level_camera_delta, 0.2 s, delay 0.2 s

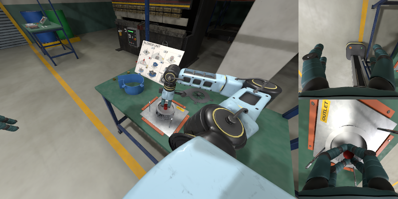R 105 468 404, 0 100 0, -31 0 -95, 0, tips 19 -6 129, 19 2 130, -19 9 131, -19 0 129. L -483 284 113, 0 100 0, 66 0 75, 112, tips 19 66 131, 19 -66 131, -19 -66 131, -19 66 131. Base. Head -49 46. Camera 550, 0 72 70, 100 0 0

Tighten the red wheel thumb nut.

R500500499500625500501t500519488i500474477m500468476r500524478 L500500500500500500500 B500500500 E501500
